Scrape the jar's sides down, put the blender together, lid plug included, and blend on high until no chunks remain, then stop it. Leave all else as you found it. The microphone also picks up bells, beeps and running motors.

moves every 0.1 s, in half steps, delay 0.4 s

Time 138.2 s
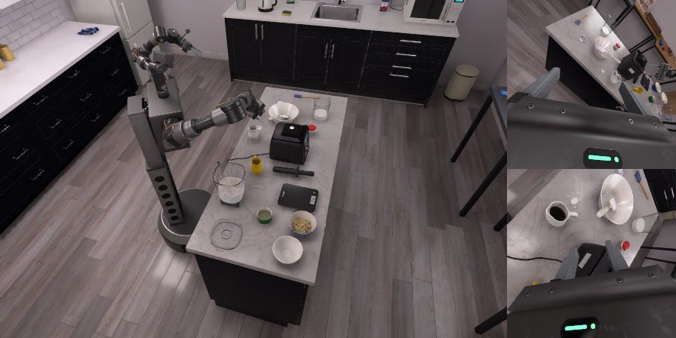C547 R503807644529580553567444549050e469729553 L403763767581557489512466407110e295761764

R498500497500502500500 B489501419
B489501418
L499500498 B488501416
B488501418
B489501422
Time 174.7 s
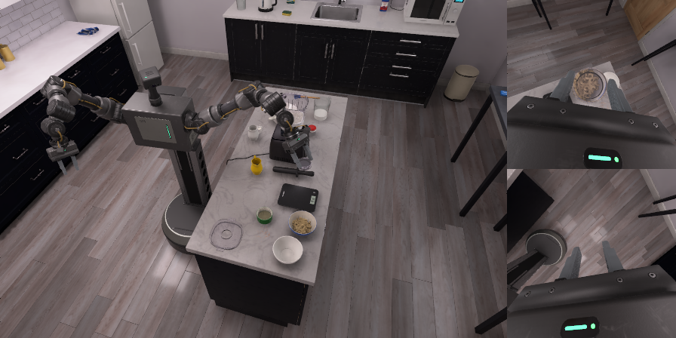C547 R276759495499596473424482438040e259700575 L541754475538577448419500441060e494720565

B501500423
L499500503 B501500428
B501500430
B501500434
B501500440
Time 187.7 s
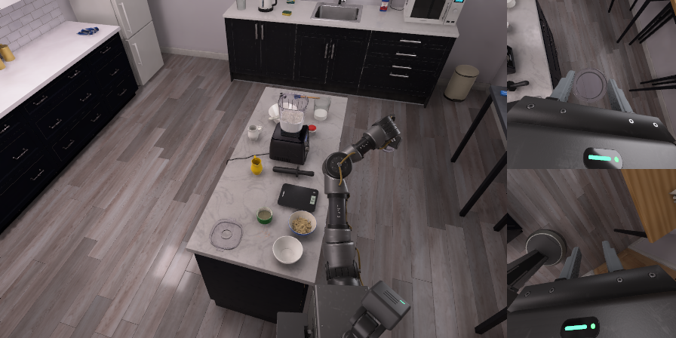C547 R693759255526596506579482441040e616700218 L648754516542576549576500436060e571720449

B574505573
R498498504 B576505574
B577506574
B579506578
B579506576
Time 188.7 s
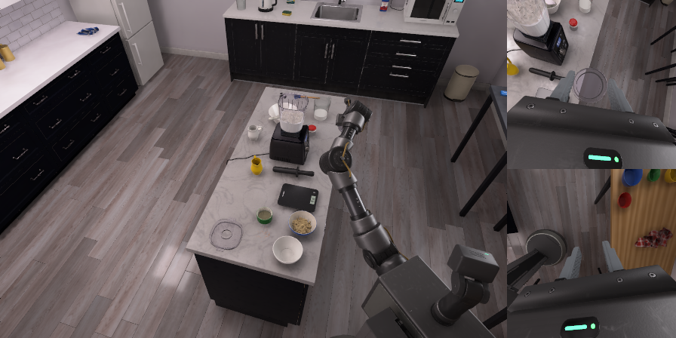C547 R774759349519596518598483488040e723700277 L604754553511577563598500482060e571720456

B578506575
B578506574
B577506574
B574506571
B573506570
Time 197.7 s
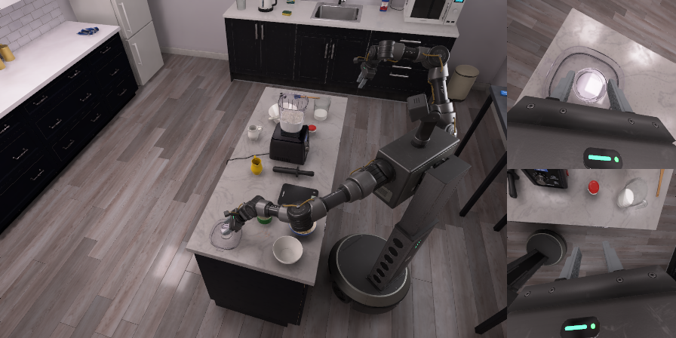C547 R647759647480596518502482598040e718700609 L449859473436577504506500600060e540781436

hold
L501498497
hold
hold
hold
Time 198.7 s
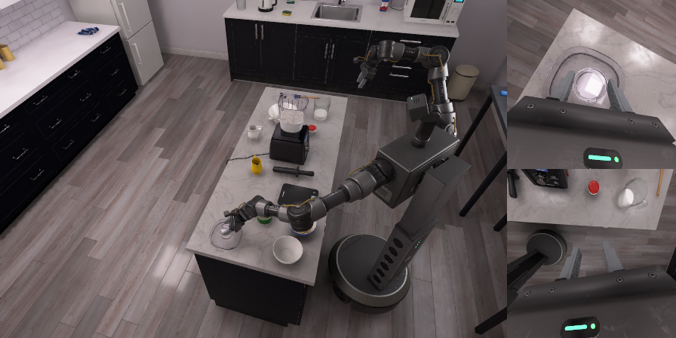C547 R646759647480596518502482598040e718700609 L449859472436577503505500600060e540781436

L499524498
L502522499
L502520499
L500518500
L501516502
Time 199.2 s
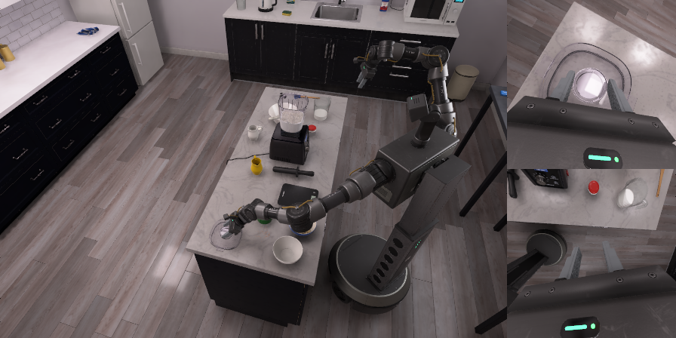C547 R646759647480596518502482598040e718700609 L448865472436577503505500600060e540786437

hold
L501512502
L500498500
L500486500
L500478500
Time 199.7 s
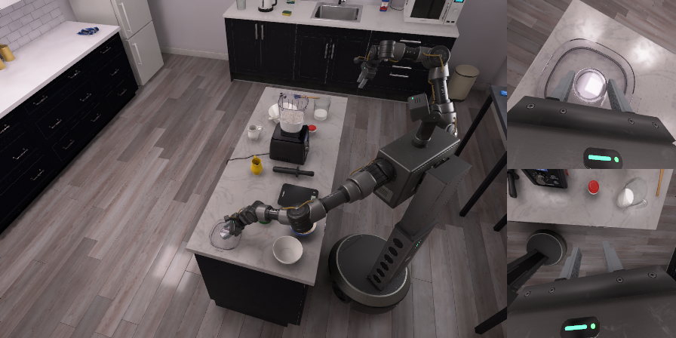C547 R647759647480596518502482598040e718700609 L448867472435576503504500600060e540787438

L501476502
L503484501
hold
hold
hold
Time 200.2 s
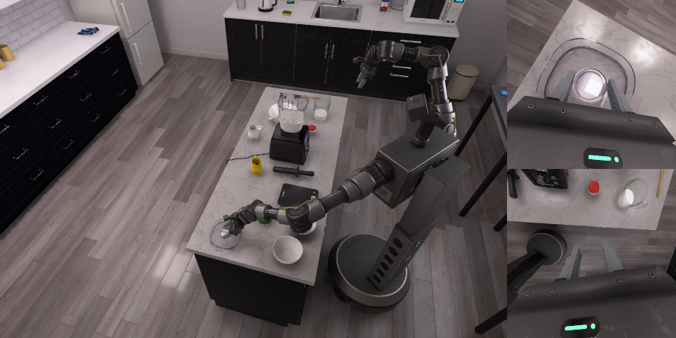C547 R646759647480596518502482598040e718700609 L448865472436577503505500600060e540786437

L500498500
hold
hold
hold
hold
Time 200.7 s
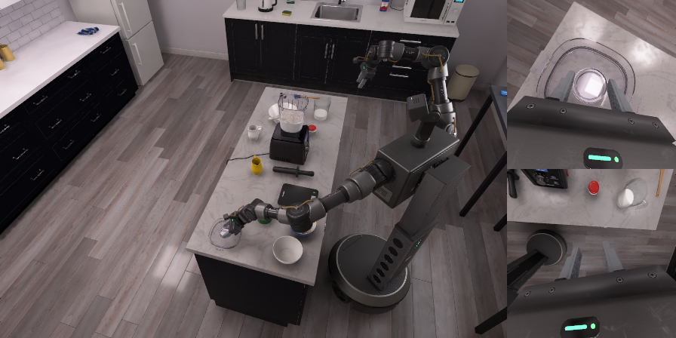C547 R646759647480596518502482598040e718700609 L448864472436577503505500600060e540785437

L500496500
L502484499
L504466502500502500500
L511444517500506500500
L521428534500510500500
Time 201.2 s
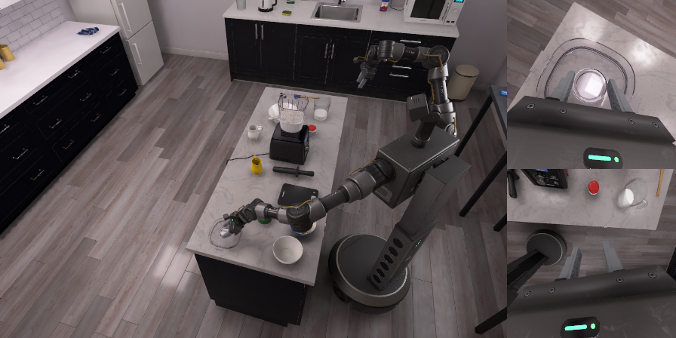C547 R646759647480596518502482598040e718700609 L448864472436577503505500600060e540785437

L535418556500516500500
L545416571500520500500
L547418579500522500500
L550418582500524500500
L550418582500524500500
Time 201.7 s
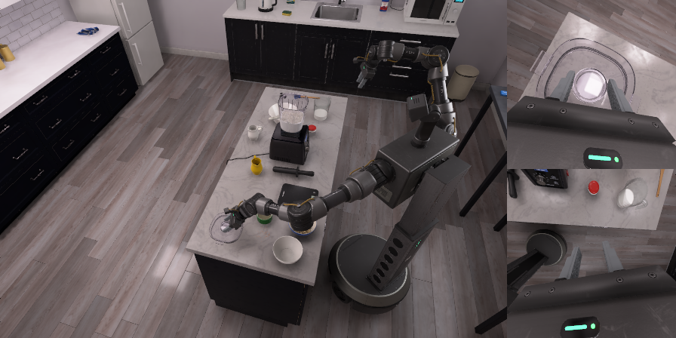C547 R646759647480596518502482598040e718700609 L450853476436577506509500600060e540779435

L550418582500524500500
L551416584500524500500
L552418583500524500500
L551418584500524500500
L550420582502522499500e472534558
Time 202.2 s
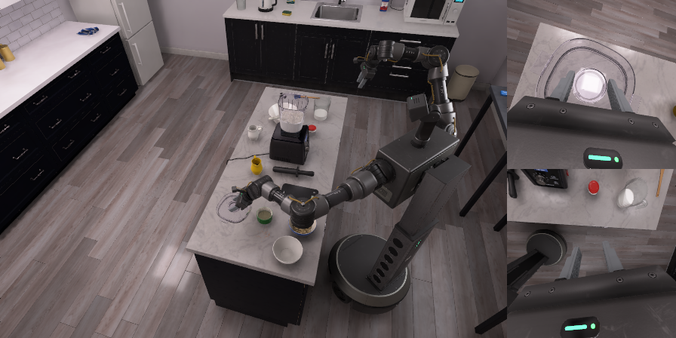C547 R646759647480596518502482598040e718700609 L463831497438577519530501595060e541772433

L540434567502518499500e477504550
Re501500502 L530450552500514500500e487476532
Re503498501 L526460541500512500500e491464520
Re503498498 L525462536500510500500e494460516
Re502498496 L525460536500510500500e494460516
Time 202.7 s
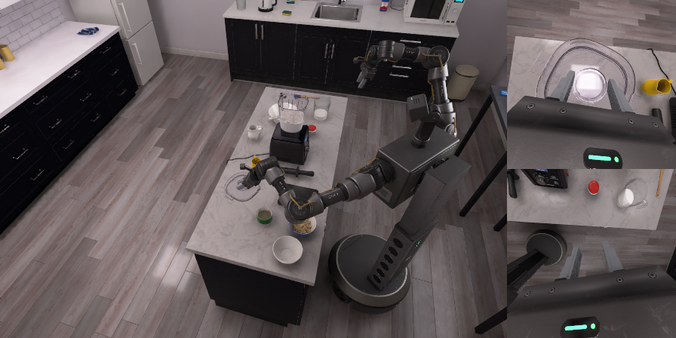C547 R646759647480596518502482598040e718700609 L474814514443577529546500589060e537779441

Re502498496 L526458541500512500500e495458518
L528454544500514500500e497454518
L529452546500514500500e496454524
L537442555500516500500e496448531
L545428568500520500500e497438540
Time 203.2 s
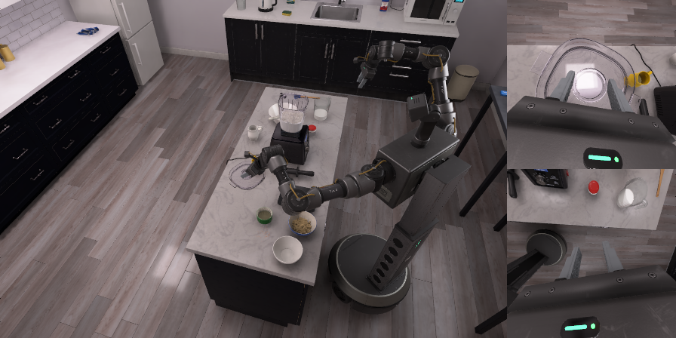C547 R647759647480596518502482598040e718700608 L480804524446577534554501584060e535771447

L551418577500522500500e499428548
L553416580500522500500e503426550
L554416582500522500500e509420551
L553418580500524500500e517414549
L553418580500524500500e525408548
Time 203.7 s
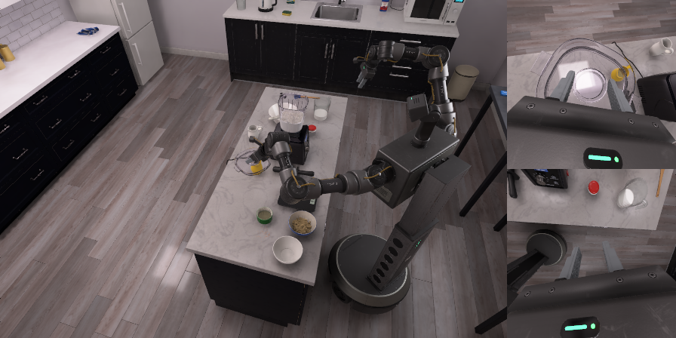C547 R646759647480596518502482598040e718699608 L490788540452577543567500574060e534755456

L553416580500524500500e533408548
L555418579501522502500e536412550
L555418579501522502500e534426554
L555428579500524500500e530442559
L555436583502524499500e527454566
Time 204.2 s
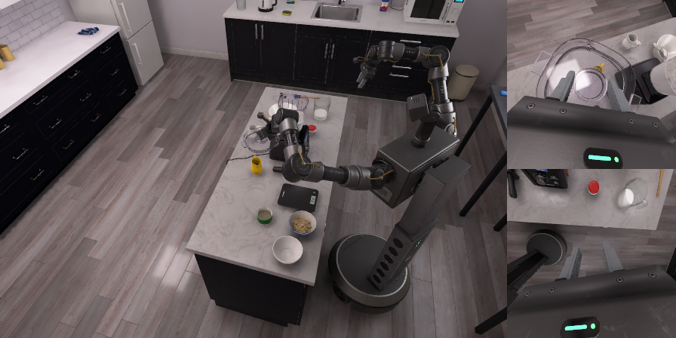C547 R646759647480596518502482598040e718699608 L501771558461577550579500562060e537739466

L556450585502524499500e526462567
L558460589500526500500e527470568
L562474591500528500500e526476571
L564484594501528502500
L564496594501528502500
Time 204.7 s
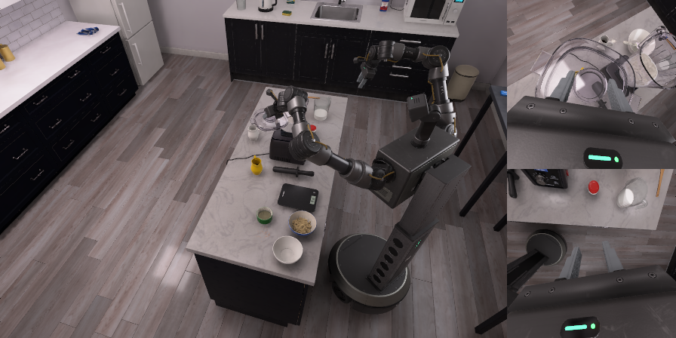C547 R646759647480596518502482598040e718699608 L516752580472577558590500543060e546720484

L565506596501528502500
L566516598502530499500
L567522599502530499500
L567524599502530499500
L569524598500528500500
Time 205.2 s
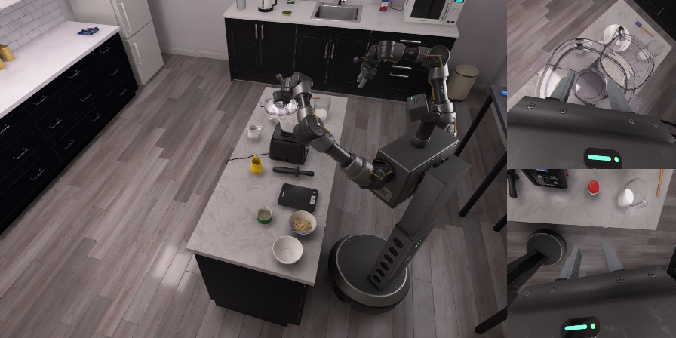C547 R647759647480596518502482598040e718699608 L531749603486577562598501520060e552716502

L557520580500524500500
L542514559501518502500
L521506529
L508500509
L499498498502500499500
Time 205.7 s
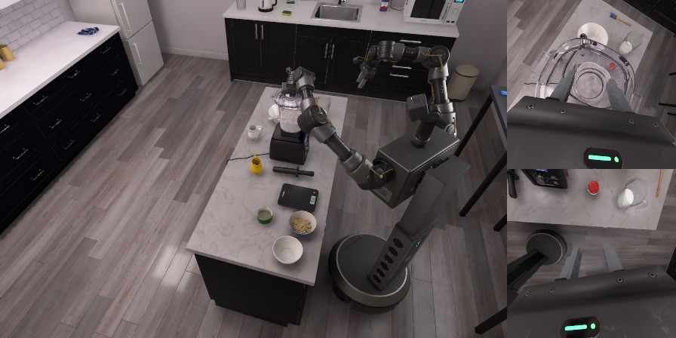C547 R646759647480596518502482598040e718699608 L546754625501577564600500498060e557718519

hold
hold
hold
hold
hold
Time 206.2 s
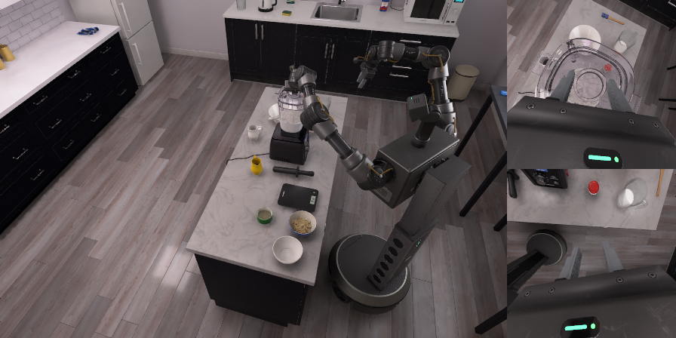C547 R646759647480596518502482598040e718699608 L550756630505577564600500492060e561720526

L501498497
hold
L500502500
L501506502
L502514503
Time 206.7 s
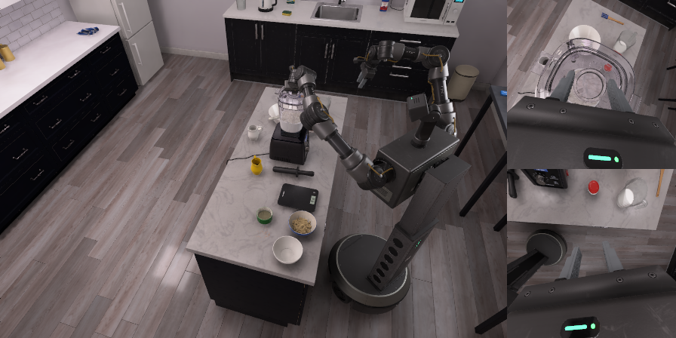C547 R647759647480596518502482598040e718699608 L550756631505577564600500492060e561720526

L502520506
L502524506
L502524506
L502522503
L501518502499500498500
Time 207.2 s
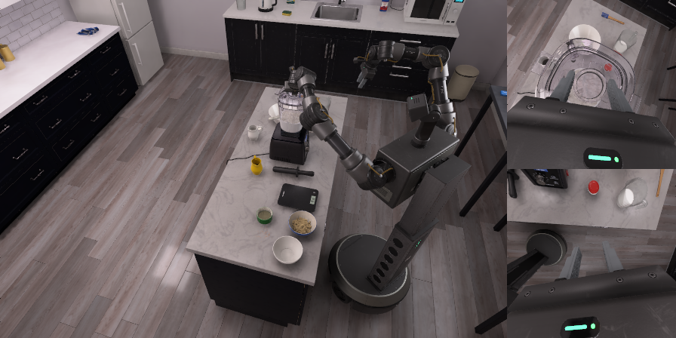C547 R647759647480596518502482598040e718699608 L550758631505577564600500492060e560721527

L500514500
L499510498
hold
hold
L502498499
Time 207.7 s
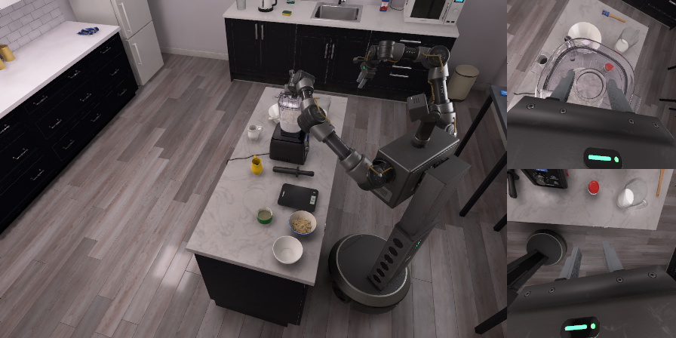C547 R646759647480596518502482598040e718699608 L550764632506577564600499492060e558724527

hold
hold
hold
hold
L501498497
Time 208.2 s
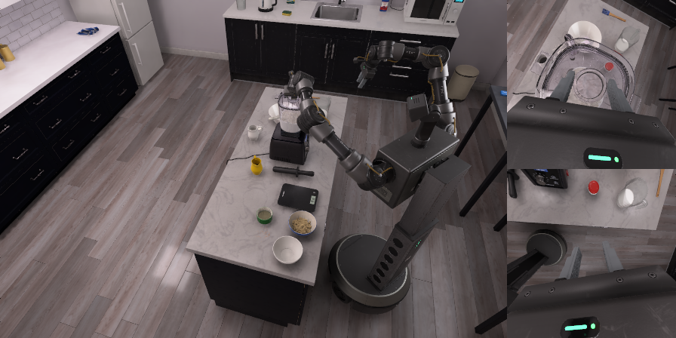C547 R646759647480596518502482598040e718699608 L550765632505577564600499492060e558725527

hold
hold
L502500499
hold
hold
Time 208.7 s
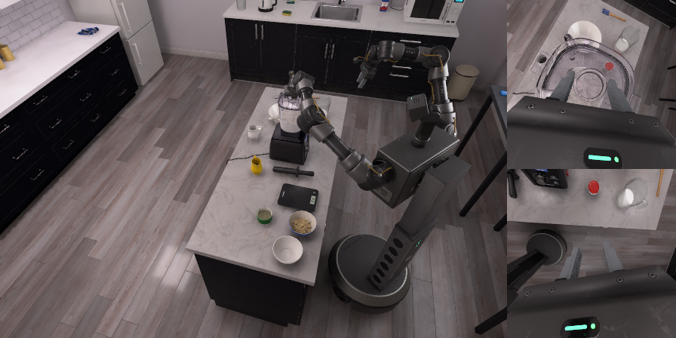C547 R646759647480596518502482598040e718699608 L550764632505577564600500492060e558725527

hold
L500500500
L502504499
L502510499
L501514497
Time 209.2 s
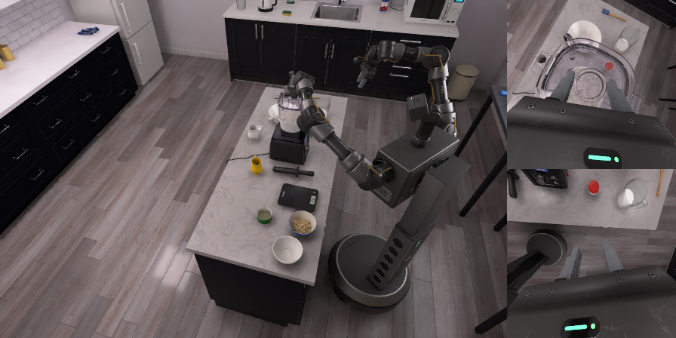C547 R646759647480596518502482598040e718699608 L550765632505577564600500492060e558725527

L501516497
L501518497
hold
L501516497
L501508497
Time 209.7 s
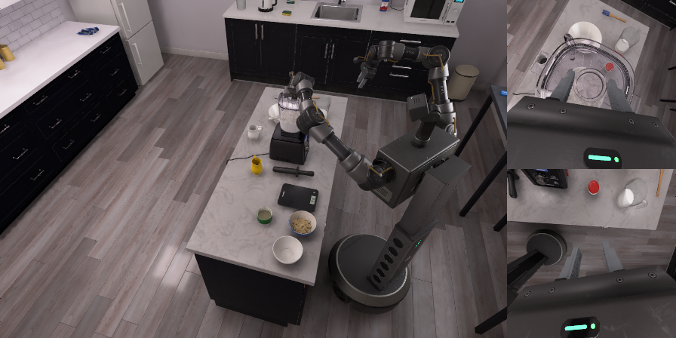C547 R647759647480596518502482598040e718699608 L550765632505576565600500492060e556725526

L502502499
L502498499
L501496497
hold
L501496497
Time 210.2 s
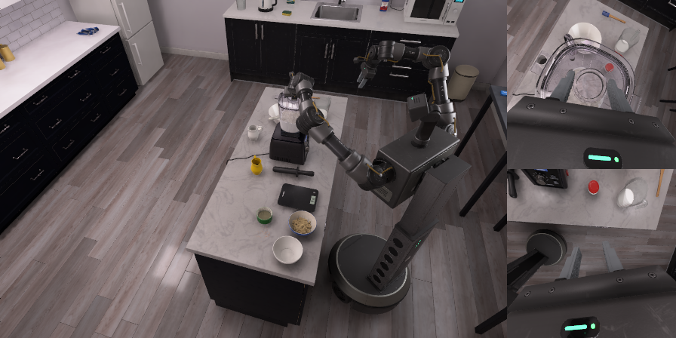C547 R647759647480596518502483598040e718699608 L550765632505576565600500492060e557725526

hold
hold
hold
R491514494502500503518 L501496497500500500525
R481530488504498510500
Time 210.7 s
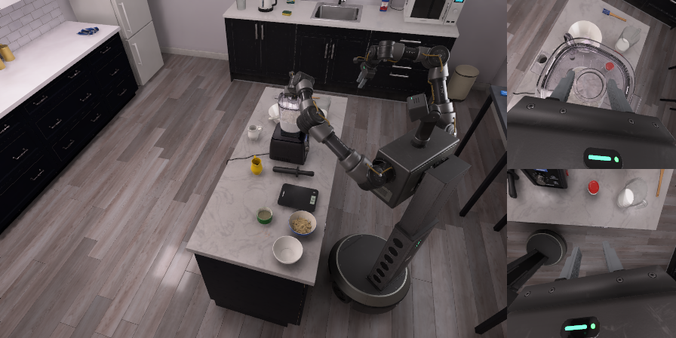C547 R647759648480596518502483598040e718699608 L550765632505577564600500492060e557725527

R466556479507496519500 L501496497
R452574473512494526500 L500496496
R443590470512494530500 L500482488
R439590467512494530500 L498464478
R439590463510492531500 L498440463
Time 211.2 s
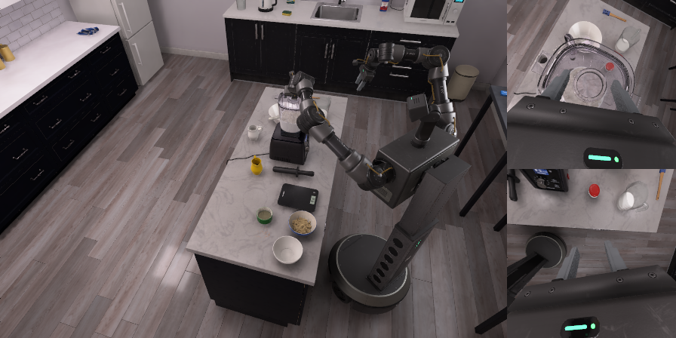C547 R644762646476595519502481598054e719701610 L550765632505577564600500492083e557725527

R439588460510492531500 L498426452
R442588464511492533500 L497418447
R443590465513494532500 L497420450
R441592466513494532500 L497434462
R438594466512494530500 L497456473
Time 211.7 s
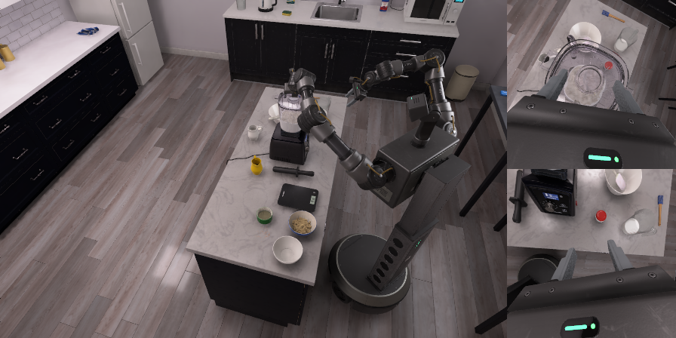C547 R630784639453584526502472596058e724713623 L550756627505577564600500492085e558721523

R439592467512494530500e447592536 L499480487
R441592466512492530500e449608535
R442588464513492532500e458624534 L500500500
R443590463513492532500e464648532
R444588464513494532500e478662526
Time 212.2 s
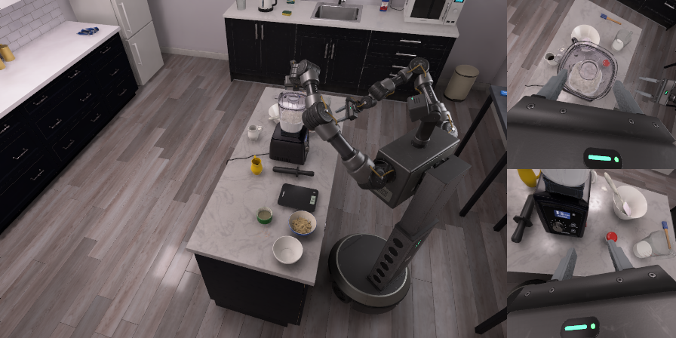C547 R614808629430565531507463592058e712734635 L549740617505577564600500492085e562712516

R444588464512494530500e490692518 Le500500500
R446586468512494530500e497710499
R449584468512494530500e494714475
R450584470515494531500e475688452
R449584468515494531500
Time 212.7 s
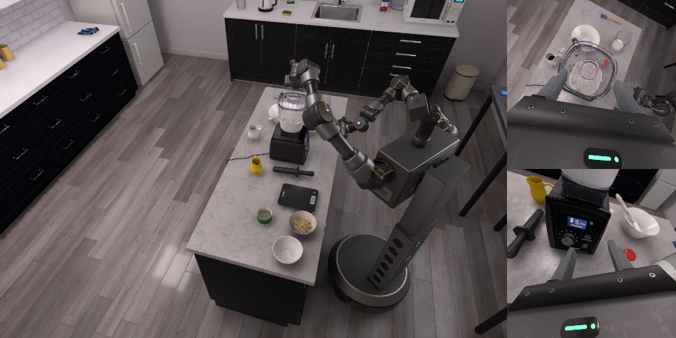C547 R601827621416544532511456589058e704760640 L549740617505577564600500492085e562712516

R457570470513494528500
R469550477511496521500
R483526487
R494512494503500505500
hold
